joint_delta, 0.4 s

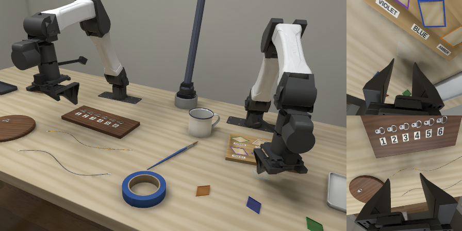R joints -1 26 73 83 87 2, 397 -295 119, -3 5 -100, 6 100 5, 75. L joints -15 26 93 61 90 13, 389 375 34, 1 -1 -100, -46 89 -1, 49. Camera 1075 344 497, -84 -31 -44, -37 93 4

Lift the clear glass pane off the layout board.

L513488538487501519501
